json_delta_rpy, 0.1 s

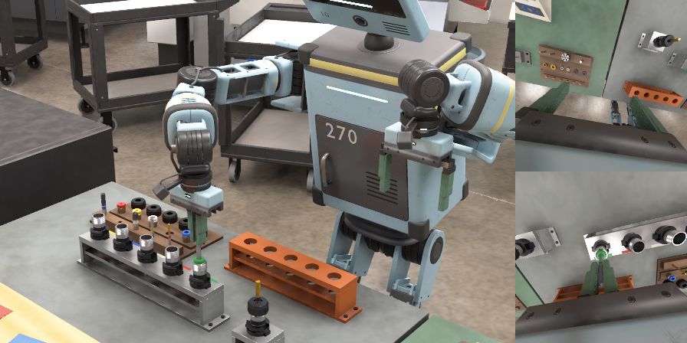R 565 -87 201, -2 0 -100, 1 -100 0, 9. L 457 357 402, 0 0 -100, 0 -100 0, 110. Base. Camera 1644 998 1021, -70 -59 -40, -65 76 0

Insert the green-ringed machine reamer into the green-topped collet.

{"right": {"position": {"x": 0.8, "y": -0.4, "z": -0.8}, "grip": 0.00}}
